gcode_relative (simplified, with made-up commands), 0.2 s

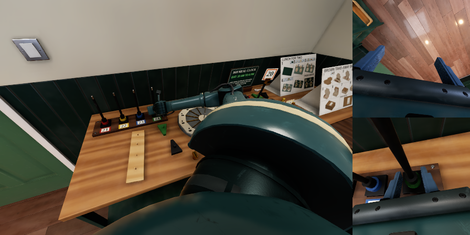R 565 -480 53, 71 -39 -58, -48 -88 -1, 40. L 291 439 221, 0 0 -100, -12 99 0, 110. Base. Head -53 40. Camera 80 -68 506, 46 -61 -64, -80 -60 0

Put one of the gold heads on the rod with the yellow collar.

T1 G91 G1 X0.0 Y0.1 Z10.1
